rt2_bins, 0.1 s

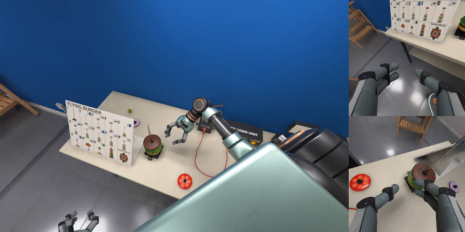R 445 -211 1038, 4 67 -74, 94 22 25, 32, tips 0 -25 146, 12 24 146, -12 24 147. L 321 240 1046, 73 -1 -69, -26 -93 -27, 32, tips 0 25 146, 12 -24 147, -12 -24 147. Base. Head -30 52. Camera 117 -38 1700, 53 -31 -79, -50 -87 0

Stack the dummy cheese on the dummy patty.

0 113 116 127 127 127 144 190 128 128 128 128 128 128 128 128 128 128 128 128 128 128 128 190 128 128 128 128 128 128 128 128 128 128 128 128 128 128
